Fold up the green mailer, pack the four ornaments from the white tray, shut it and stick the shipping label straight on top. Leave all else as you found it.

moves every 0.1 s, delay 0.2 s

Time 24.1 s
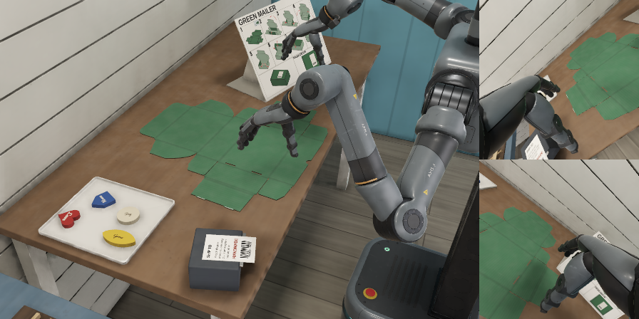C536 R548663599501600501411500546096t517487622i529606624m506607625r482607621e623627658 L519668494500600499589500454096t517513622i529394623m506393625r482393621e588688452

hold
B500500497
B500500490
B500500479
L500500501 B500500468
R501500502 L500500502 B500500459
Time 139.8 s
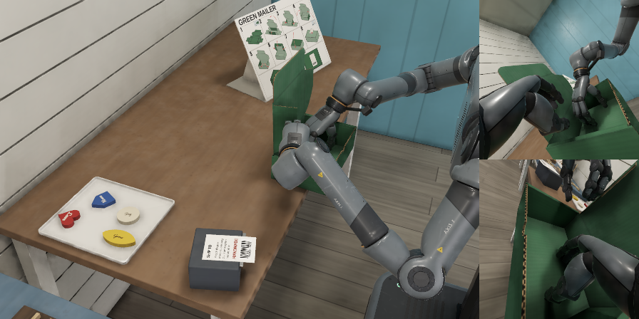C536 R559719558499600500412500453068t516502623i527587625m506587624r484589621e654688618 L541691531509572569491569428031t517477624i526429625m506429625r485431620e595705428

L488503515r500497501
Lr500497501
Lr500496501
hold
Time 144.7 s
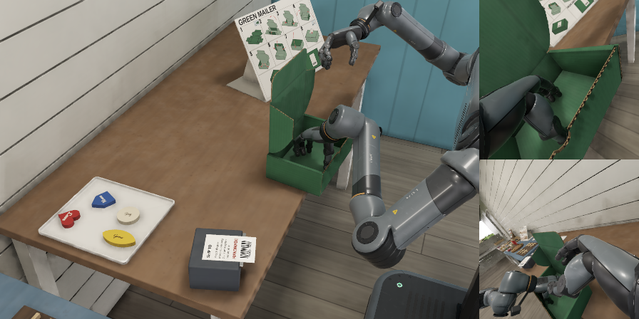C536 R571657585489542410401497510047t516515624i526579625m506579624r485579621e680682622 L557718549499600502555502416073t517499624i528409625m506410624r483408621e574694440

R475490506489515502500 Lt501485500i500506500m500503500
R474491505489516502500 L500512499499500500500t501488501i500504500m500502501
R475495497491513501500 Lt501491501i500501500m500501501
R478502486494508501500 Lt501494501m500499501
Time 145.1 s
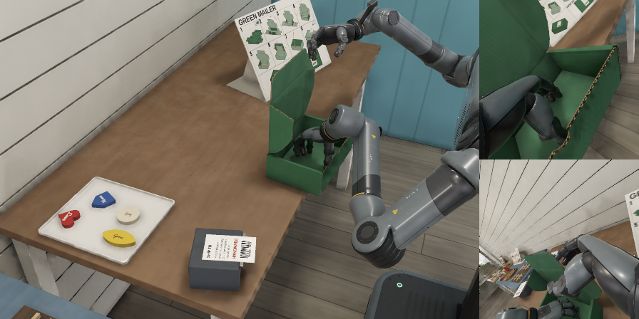C536 R561651588468525409405498533047t516515624i526579625m506579624r485579621e679684622 L557718549499600501555501416071t516499623i527412625m506410624r483408621e574694441

R481507479 Lt501495500i500499500
R484510477499502500500 Lt501496500
R489508484 Lt501497500i500498500
R495504493 Lt501498501
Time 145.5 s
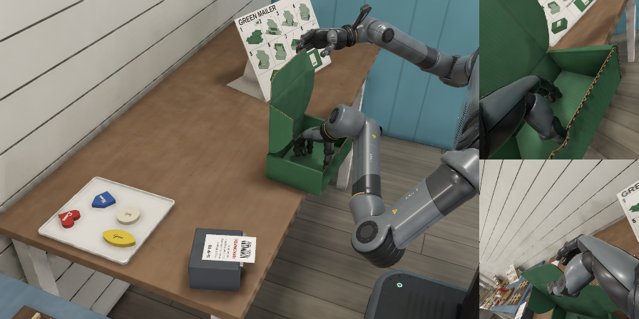C536 R551651583456516412410500544047t516515624i526579625m506579624r485579621e675684622 L557718549499600501555501416070t516498624i527412625m506411624r483408621e574694441

hold
Li500498500m500498501
L500512498i500498500
R498501501 Lt501498500m500497500
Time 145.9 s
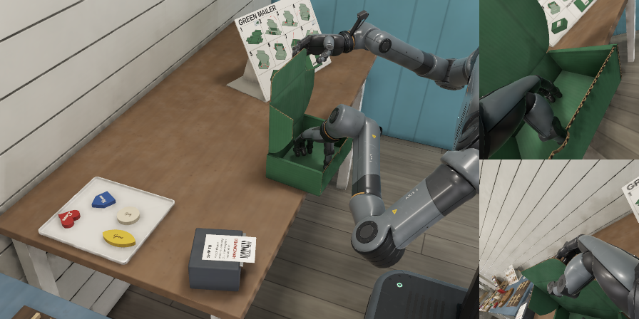C536 R549652579455516412411500545047t516515624i526579625m506579624r485579621e673686621 L557718549499600501555501416070t516498624i527411625m506412624r483408621e574694441

hold
R497501501
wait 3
R498501501t500503500i500496500m500497500r500497500
R497501501t500505500i499494500m500495500r500495500 Lt501499500
R497501501500501499500
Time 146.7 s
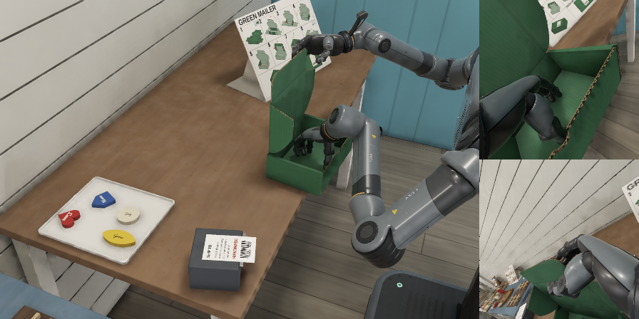C536 R549652579455516412411500545047t516515624i526579625m506579624r485579621e672686621 L557718549499600501555501416071t516498623i528410625m506411624r483408621e574694441

R497501500t500504500i499494499m500496500r500495500
R497501500499501500500t500504500i499494499m500496500r500495500
R496501501499501500500t500504500i499494500m500496500r500495500
R496501501500501499500t500504500m500496500r500495500
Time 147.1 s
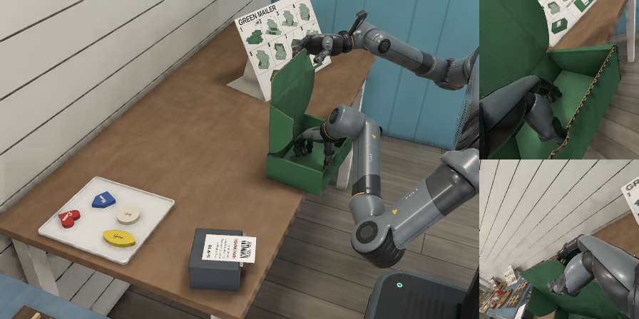C536 R548652579454516412411500546037t516520624i526573625m506574624r485574621e672686621 L557718549499600501555501416071t516498623i528410625m506411624r483408621e574694441

R497501500500501499500t500504500i500496500m500496500r500495500
R497501500t500504500i499495500m500496500r500495500
R497501501500501500500t500505500i499495500m500496500r500495500
R497501501t500505500i500495500m500496500r500495500
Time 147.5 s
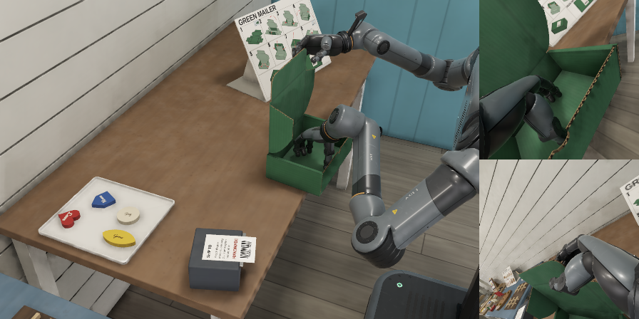C536 R547652579453516413412501548027t517524624i525566625m506569624r486567621e671687620 L557718549499600501555501416071t516498623i528410625m506411624r483408621e574694441

R497501500500501499500t500505500i499494500m500496500r500495500
R497501500499501499500t500505500i499494500m500496500r500495500
R498501500500501501500t500505500i499494500m500496500r500495500
R501502499504501507500t500505500i499494500m500496500r500495500
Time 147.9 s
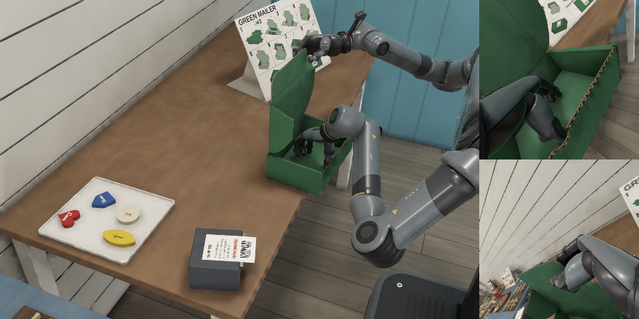C536 R547652579452516414413501549016t517530624i525560625m506564624r486561621e670687620 L557718549499600501555501416071t516498623i528410625m506411624r483408621e574694441

R504502498507500512500t500505500i500495500m500496500r500495500
R505502497509500515500t500505500m500495500r500495500
R505503497509500516500t500505500m500495500
R505504496509500516500t500500499m500495500
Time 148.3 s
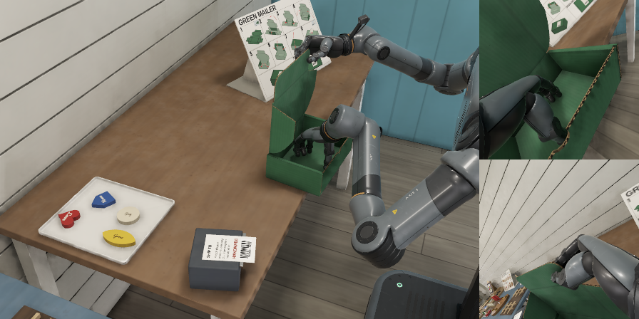C536 R548653578450516415414490549005t517535624i524554625m506559624r487555621e672690618 L557718549499600501555501416071t516498623i528410625m506411624r483408621e574694441

R505504496509500515500t500499499m500495500
R505505497509500515500t501517494i499487495m500497498r500495500
R504506496509500516500t504532486i498479491m500494496
R504507497509500516500t506542477i498472486m500492494
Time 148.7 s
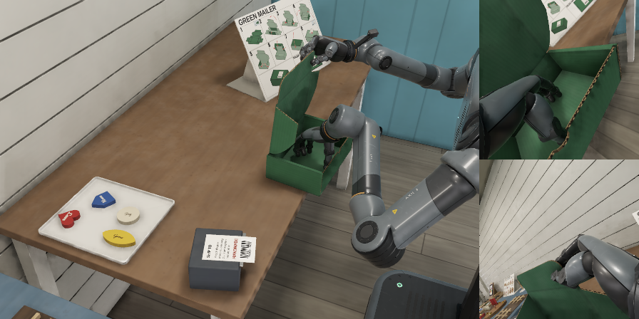C536 R550653576446515417419463546002t517535624i524555626m506553625r487552621e677691616 L557718549499600501555501416071t516498623i528410625m506411624r483408621e574694441

R503507497509500515500t505539478i498471485
R502508498509500515500t504537479i497468484
R502509498509500515500
R502511498510500515500i497467483
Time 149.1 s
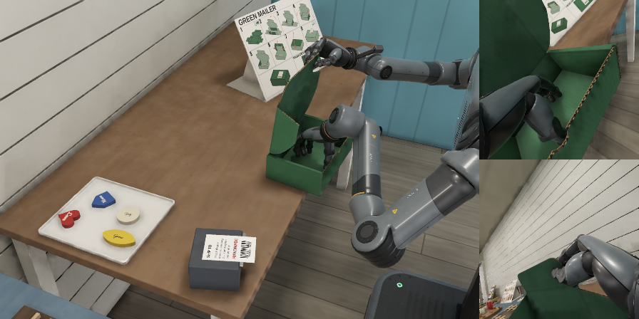C536 R553654575442512419432439540000t518541623i524556626m506551623r487547621e681685621 L557718549499600500555501416071t516498623i528409625m506411624r483408621e574694441

R501512499510500515500
R500513499510500515500t503534480
R499514500510500515500
R498515500510500514500i497465482m500490495r500494497
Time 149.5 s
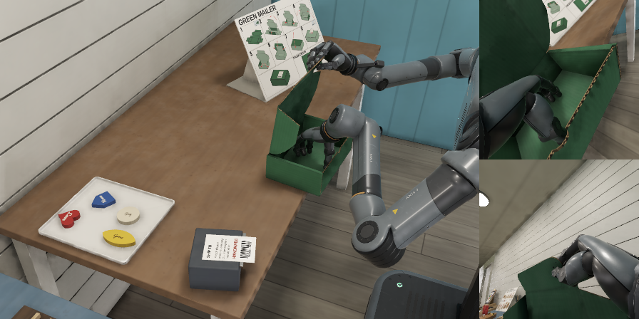C536 R556656573439508421449419531000t519542623i524558627m506552623r487547621e681677625 L557718549499600500555501416071t516497623i528409625m506410624r483408621e574694441

R498516500510500514500
R498516500510500514500
R497516501510500514500
R496516501510500514500t504534481i497467483m500489494r501491495
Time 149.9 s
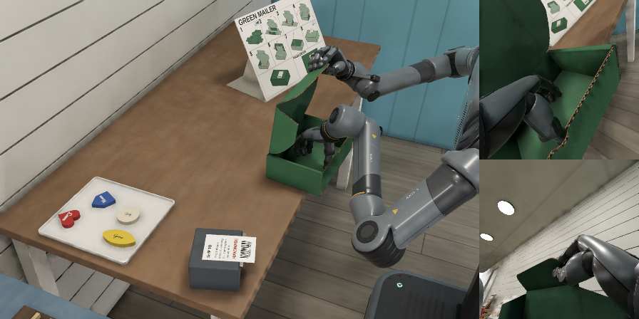C536 R557659572438504422471406518000t518542622i524556627m506553623r487549622e677677625 L557718549499600500555501416071t516497623i528409625m506410624r483408621e574694441

R495516501510500513500
R495516501509500513500
R495517501509500513500
R494516502509500513500i498470484r501488494
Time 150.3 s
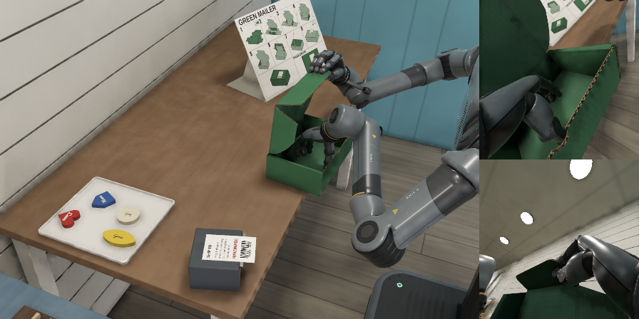C536 R558662572437500422495400504000t517542623i524555626m506553624r487551622e671679625 L557718549499600500555501416071t516497623i528409625m506410624r483408621e574694441

R494516502510500513500
R493515502509500513500
R493515502509500514500
R493515502509500514500
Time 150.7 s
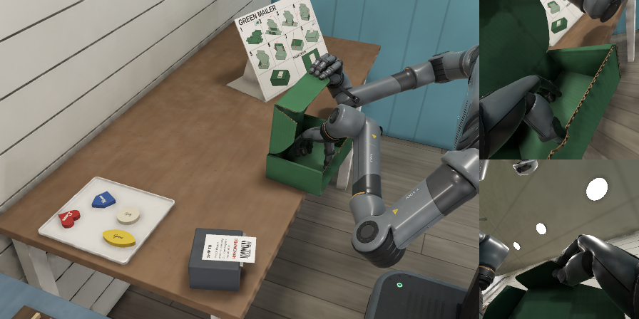C536 R558666572438496422519402490000t516541623i524554626m506554624r487553623e665681623 L557718549499600500555501416071t516497623i528409625m506410624r483408621e574694441

R492515502510500513500
R492515503510500513500
R490516504509500512500i498472485r501485492
R488518505508500510500
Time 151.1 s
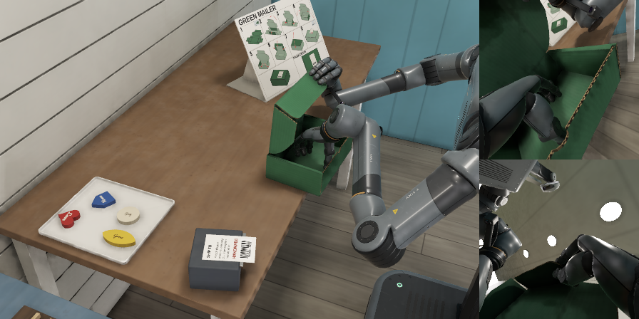C536 R557669573439491421542412478000t516541623i524553626m506554624r487554623e658683622 L557718549499600500555501416071t516497623i528409625m506410624r483408621e574694441

R486519506507500508500
R489517504504500503500t508538477i498474486m500489494r501488495
hold
hold
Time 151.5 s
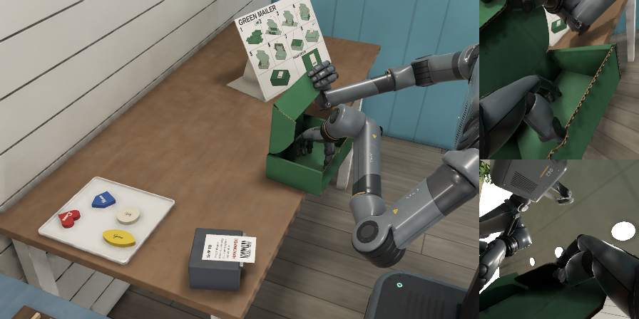C536 R554672575441488420559426468000t514541623i524552625m506555624r487557624e649683620 L557718549499600500555501416071t516497623i528409625m506410624r483408621e574694441

hold
R499507499497500490500t507529486i498480491m500490496r501490496
R502502497493500483500t502510497i499493498m500497499r500496499e519499506
R504499497492500481500t500499500i500501500m500501500r500501500
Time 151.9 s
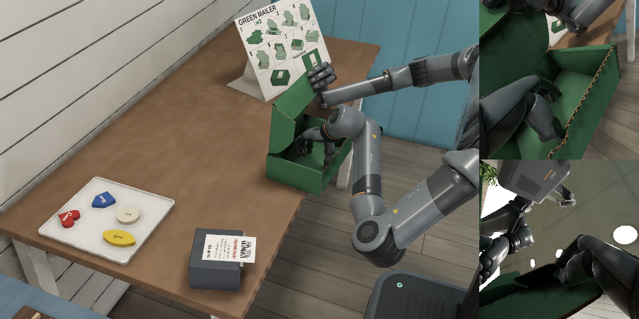C536 R553673575441487420561427468000t513541623i524552625m506556624r486559624e648683619 L557718549499600500555501416071t516497623i528409625m506410624r483408621e574694441

R504497496492500482500t500499500i500501500
R502494497491500482500t500499500i500505501m500501500r500501500
R501493500490500482500t500499500i500504500m500502500r500502499
R501493501490500482500t501495500i501509500m500506500r499506499
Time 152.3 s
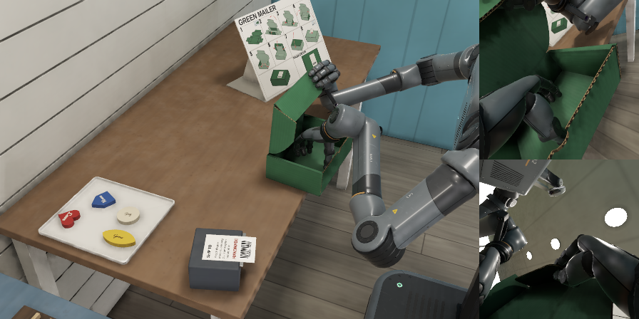C536 R556671573439492421542413476000t513539623i524553626m506558625r486561624e657683622 L557718549499600500555501416071t516498623i528409625m506410624r483408621e574694441

R500493502490500482500t502489500i502515499m500511500r499510499
R500493502490500483500t503486500i502520496m500514500r499510498
R501493503491500484500i502521495m500509500r499506498
R502493505491500484500i501511497m500503500r500502498
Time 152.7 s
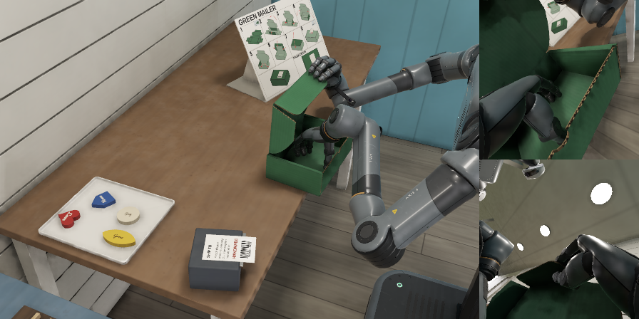C536 R557668573438497422518402490012t514534623i525562626m506563625r486566623e665681623 L557718549499600500555501416071t516498623i528410625m506410624r483408621e574694441

R504493508490500484500t501497500i500498501m500499500
R508493516491500484500i499492502r500499500e524483507
R511493525492500484500i499492502e527474509
R513496531498500484500
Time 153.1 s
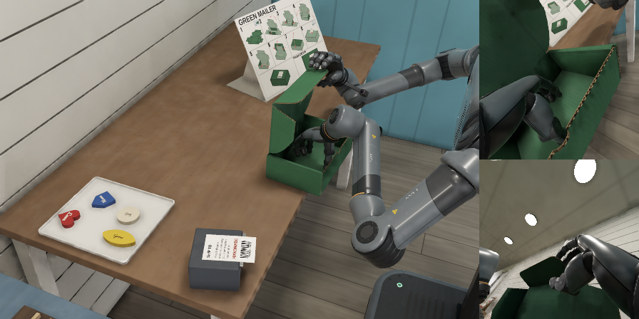C536 R559664575438501422493400504035t516524623i526578623m506571625r485572621e673679625 L557718549499600501555501416071t516498623i528410625m506410624r483408621e574694441

R513500532505500485500
R511503529512499489500
R508505524516498492500
R506507520517498494500
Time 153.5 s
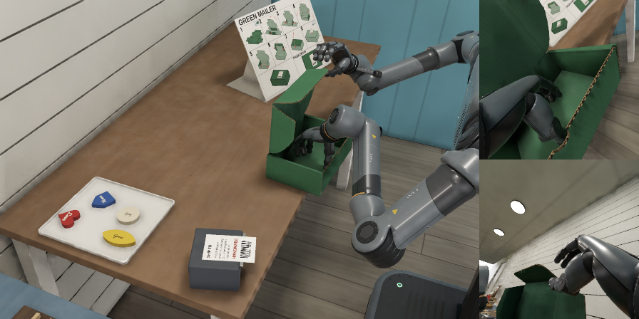C536 R565663587439514422469405507031t517523623i526571625m506571625r485571621e684663629 L557718549499600501555501416071t516498623i528410625m506410624r483408621e574694441

R506507518518498495500
R505508518518498495500
R505508518518498494500
R505508518518498494500
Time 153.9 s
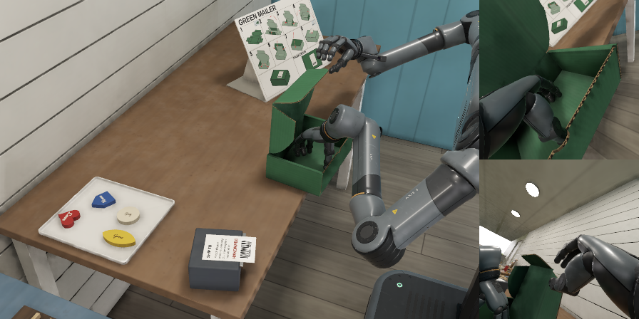C536 R569666596444540427460410482031t517523623i526570625m506571625r485571621e687648631 L557718549499600501555501416071t516498623i528410625m506411624r483408621e574694441

R505509519517498494500
R499515520516498495500
R492522522514498496500
R481531521509499497500
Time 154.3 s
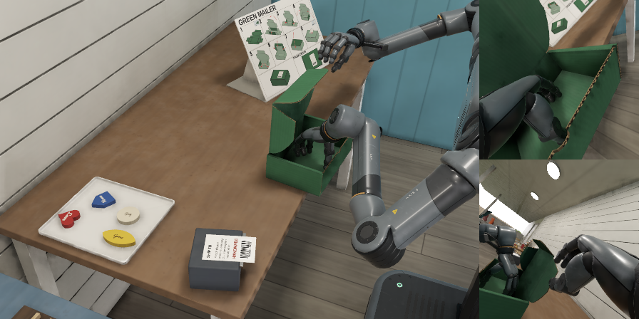C536 R572670605450562440454422458031t517523623i526570625m506571625r485571621e687640630 L557718549499600501555501416071t516498623i528410625m506410624r483408621e574694441

R472538518
R468540513
R469537505
R474529490
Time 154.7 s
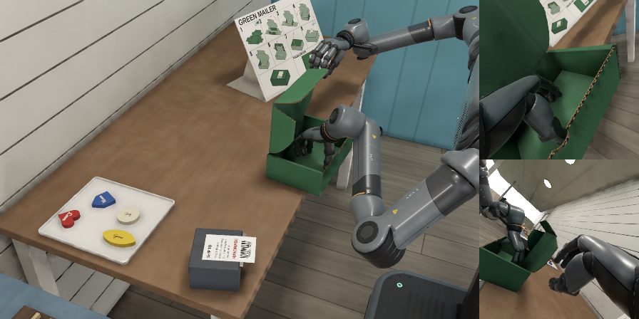C536 R565683614454572448452431446031t517523623i526570625m506571625r485571621e678649632 L557718549499600501555501416071t516498623i528410625m506410624r483408621e574694441

R479522476
R483517473
R485513476
R491507487
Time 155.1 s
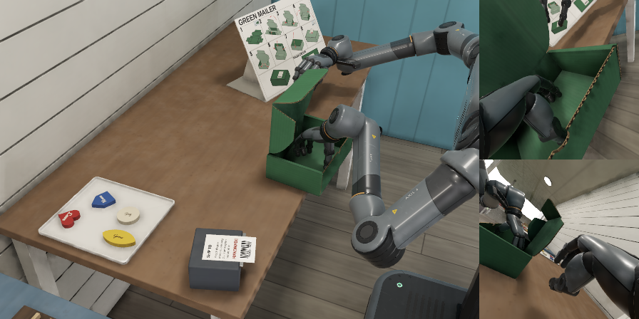C536 R554696610454572448452431446031t517523623i526570625m506571625r485571621e667661632 L557718549499600501555501416071t516498623i528410625m506411624r483408621e574694441

R496503496
hold
hold
R511501494
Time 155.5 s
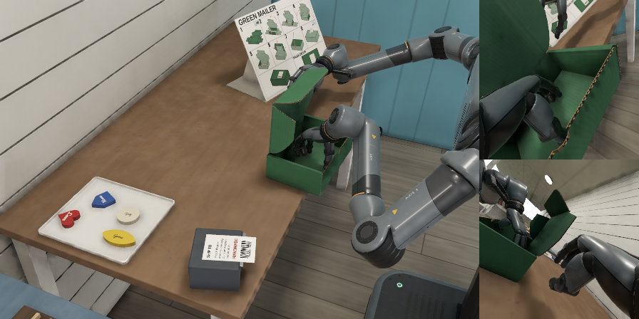C536 R551699603454572448452431446031t517523623i526570625m506571625r485571621e665663631 L557718549499600501555501416071t516498623i528410625m506410624r483408621e574694441

R522501487
R528502483
R527502479
R522497474
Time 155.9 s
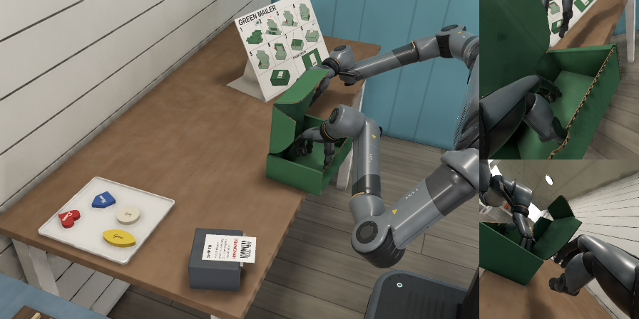C536 R557699599454572449452431446031t517523623i526570625m506571625r485571621e670662631 L557718549499600501555501416071t516498623i528410625m506411624r483408621e574694441

R517492469
R511490465
R504491464499501500500i500503501
R496493464500505500500
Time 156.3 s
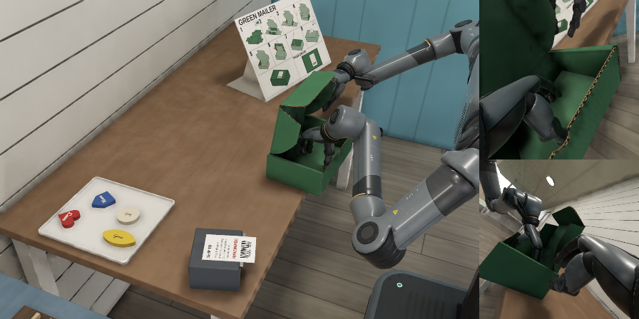C536 R566697588453572449452431447030t517523623i525568624m506571625r485571621e681658631 L557718549498600502554502416071t516498623i528410625m506411624r483408621e574694440

R489494465500509500500
R480495471500510500500
R472498479500510500500i500499499r500501500
R468500489500509500500
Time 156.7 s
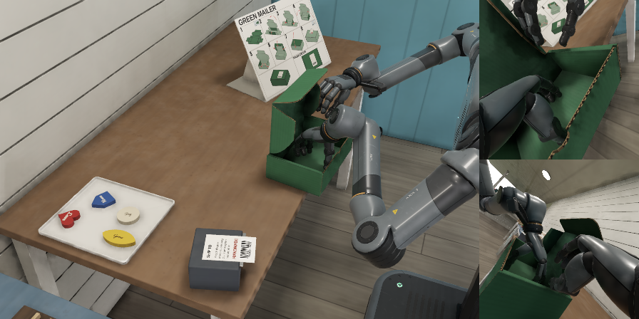C536 R564694573449572453447431452031t517523623i526571625m506570624r485569621e683660630 L557718549499600501555501416071t516498623i528410625m506410624r483408621e574694441

R470502498500507500500r500503500
R481501501
hold
R498501501r500504501
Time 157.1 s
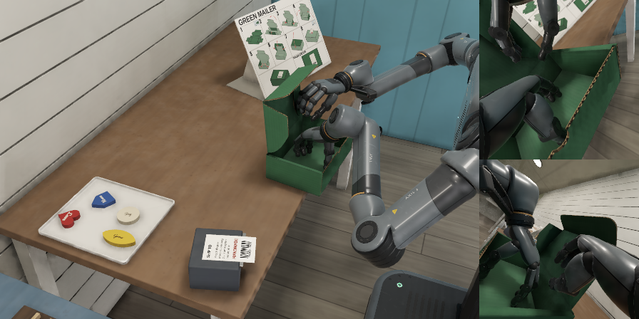C536 R552693568443572460442430458031t517523623i526570624m506571625r485569621e674668629 L557718549499600500555501416072t516498623i528410625m506410624r483408621e574694441

hold
R500501501r500504501
R510498501500497499500
R522495503500494499500r500504500
R529497510500492500500r500502500
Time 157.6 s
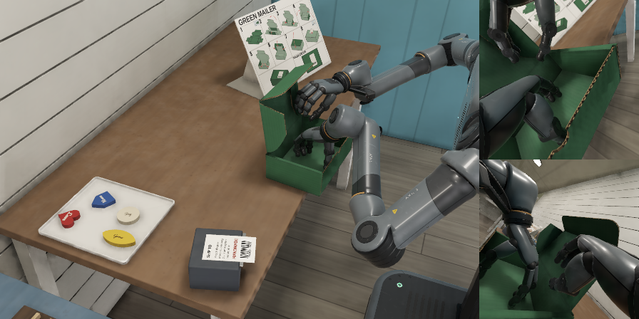C536 R552693569443572460442430458031t517523623i526570624m506571625r485570621e674668629 L557718549499600500555501416072t516498623i528410625m506410624r483408621e574694441

R529501518500490500500
R520504528499489500500
R512505536499489499500r500499500
R511503540500492499500r500498500
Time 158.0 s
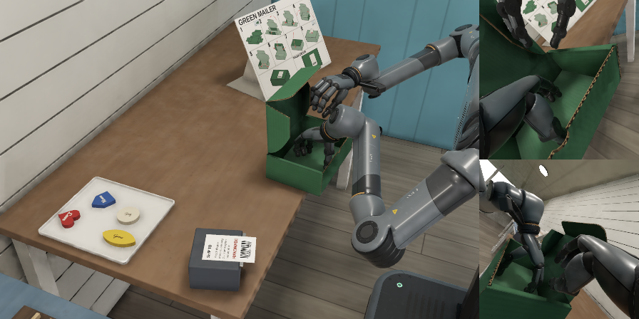C536 R564692572448572454447431452031t517523623i526570624m506571625r485573621e682660630 L557718549499600500555501416072t516498623i528410625m506410624r483408621e574694441

R514499541500496500500
R523496536r500498500
R531495529500499499500e521465496
R530496521
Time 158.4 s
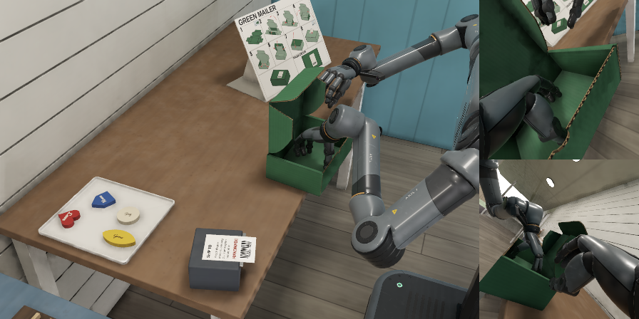C536 R570692588453572448452430446031t517523623i526570624m506571625r485572621e685653631 L557718549499600501555501416072t516498623i528410625m506410624r483408621e574694441

R522497515
R511499508
R503500503
hold
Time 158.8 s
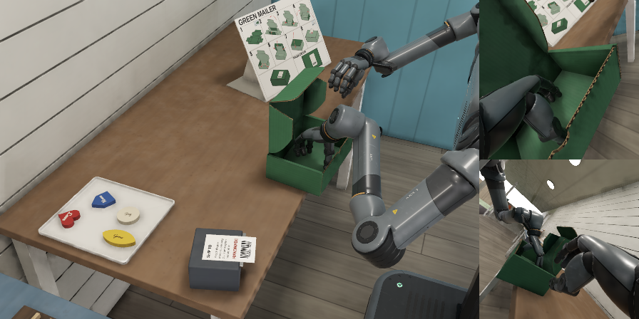C536 R582690598454572448452431446031t517523623i526570624m506571625r485571621e692639629 L557718549499600501555501416072t516498623i528410625m506410624r483408621e574694441

hold
hold
R496500501500501500500
R492499503500503500500
R486497505501506500500
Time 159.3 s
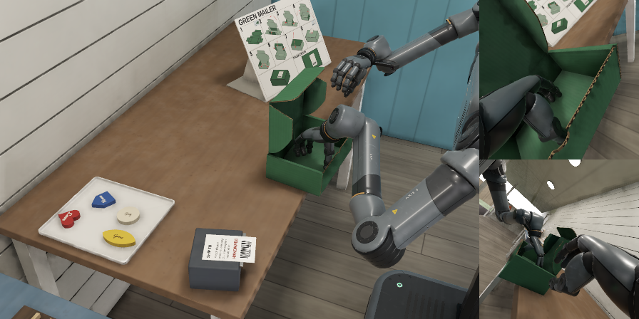C536 R583690599454572448452431446031t517523623i526570624m506571625r485571621e693637629 L557718549499600501555501416072t516498623i528410625m506410624r483408621e574694441

R480494507501510500500
R475492510501513500500
R471491513502516499500
R469490515502518498500e497500501
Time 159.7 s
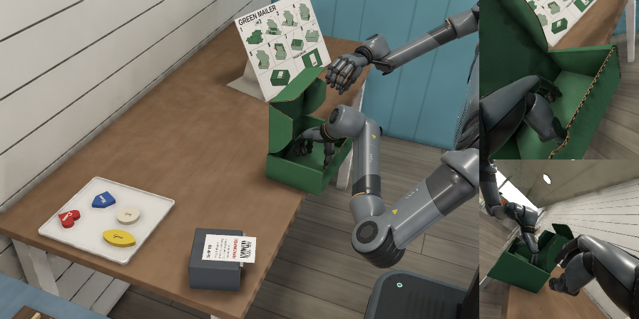C536 R578688601450572453448431450031t517523623i526570624m506571625r485571621e692638629 L557718549499600501555501416072t516498623i528410625m506410624r483408621e574694441

R469489517501519497500e496498501
R471490519501521495500
R474491519501522493500
R479493518500522491500
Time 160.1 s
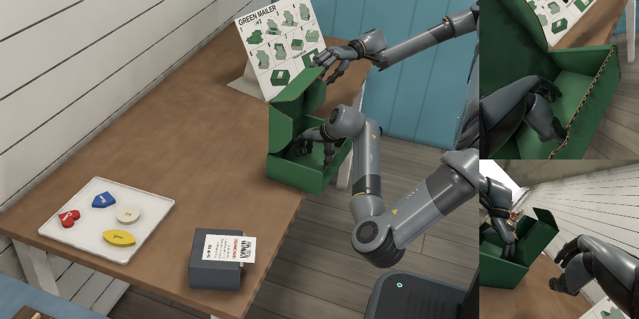C536 R565683607442575468435434464031t517523623i526570624m506571625r485571621e691639629 L557718549499600501555501416072t516498623i528410625m506410624r483408621e574694441

R485496516500521489500
R491499514499520487500e496501502
R497502510499518485500e496503502
R503505506499515483500e496505502
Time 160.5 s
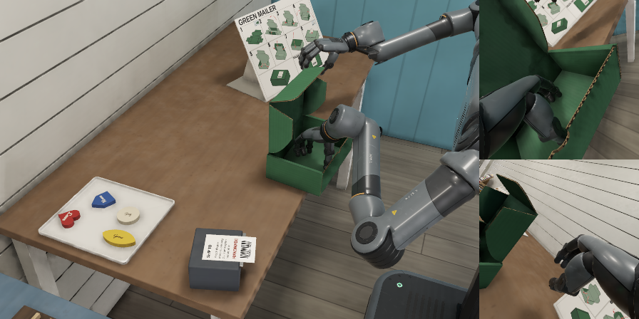C536 R557681616445583487418444487031t517523623i526570624m506571625r485571621e689639630 L557718549499600501555501416072t516498623i528410625m506410624r483408621e574695441

R508506502500513483500e494503501
R511506499500511483500e495500501
R514506498500510484500e495502501
R515505496500508485500e495500501
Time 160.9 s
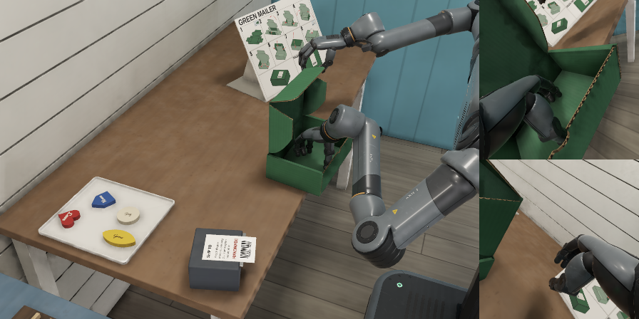C536 R559682619464593497407465508031t517523623i526570624m506571625r485571621e687641631 L557718549499600501555501416072t516498623i528410625m506410624r483408621e574694441

R515505496501505487500e498501501
R513504496501504489500e498502501
R510503497500503491500e498502501
R506501498500501494500
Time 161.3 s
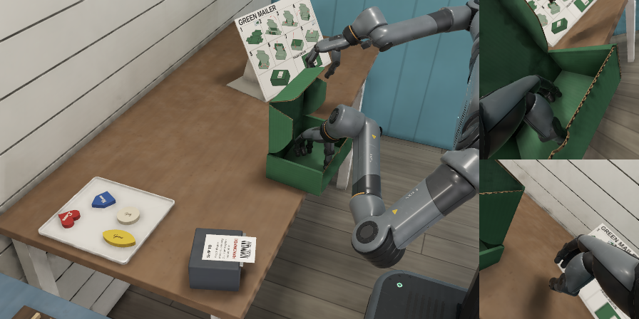C536 R566684617485599501403485520031t517523623i526570624m506571625r485571621e686641631 L557718549499600501555501416072t516498623i528410625m506410624r483408621e574694441

R503502499500500496500
hold
hold
L497496497502502501500
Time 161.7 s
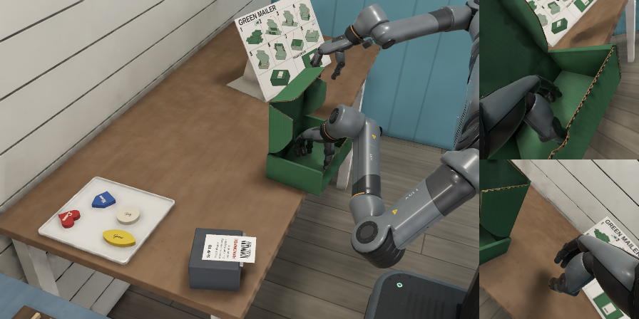C536 R570685616495600501403495522031t517523623i526570624m506571625r485571621e685641631 L557718549499600501555501416072t516498623i528410625m506410624r483408621e574694441

R498501501500501500500 L496479496504503502500
R499500500 L501460498506503503500t500501501i500499500
L509453500505502503500t500501500
L515460499502496501500
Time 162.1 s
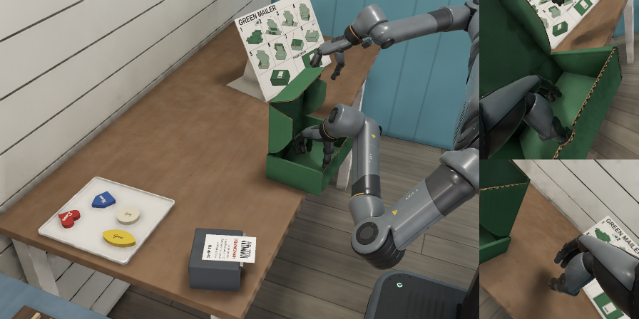C536 R570685617495600501403495523031t517523623i526570624m506571625r485571621e685641631 L556714548498600503553504415071t517497623i528410625m506409624r483408621e574693439

L517472496498490497500
L516484494495487495500
L515493492493486494500
L515497491492486493500
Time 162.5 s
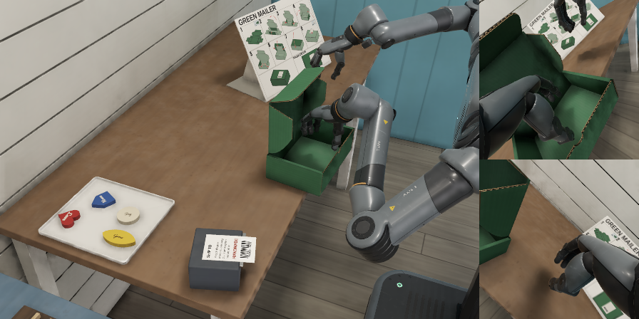C536 R570685616495600501403495523031t517523623i526570624m506571625r485571621e685641631 L562697547497600506557507418073t517498623i528409625m506409624r483408621e570691443

L514499490492486493500
L514503491492486493500
L512510492493487494500
L507519495495492497500
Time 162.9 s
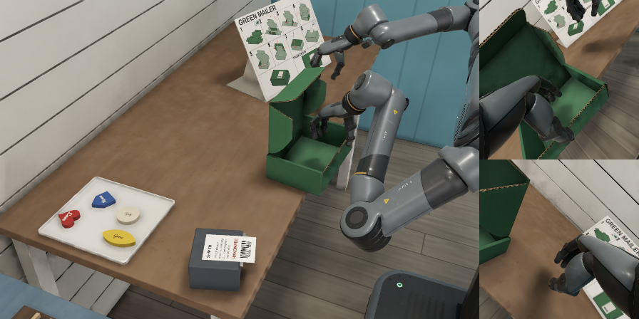C536 R570685616495600501403495523031t517523623i526570624m506571625r485571621e685641631 L568695543506600496573493432073t517498623i528409625m506409624r483408621e569692451

L503527498
L501529499e505503486
L500525500
L499515500
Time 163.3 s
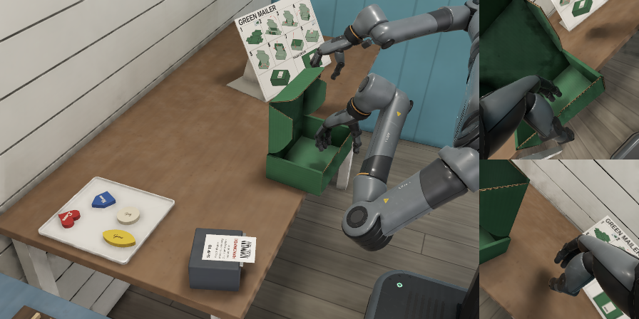C536 R570685616495600501403495523031t517523623i526570624m506571625r485571621e685641631 L572703541512599490581484443073t517498623i528409625m506409624r483408621e572694452

hold
hold
hold
hold
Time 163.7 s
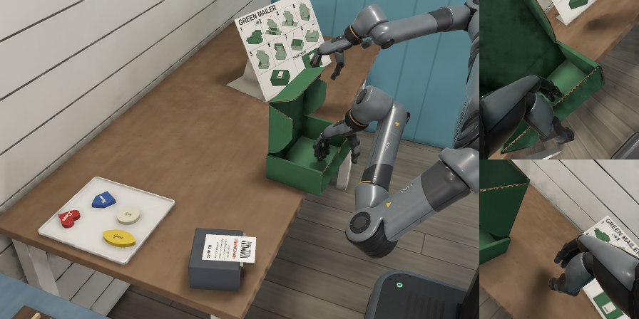C536 R570685616495600501403495523031t517523623i526570624m506571625r485571621e685641631 L572710541512599490581484443073t517498623i528409625m506409624r483408621e573695449

hold
R501499499 L501499499
R502499499
L501499499
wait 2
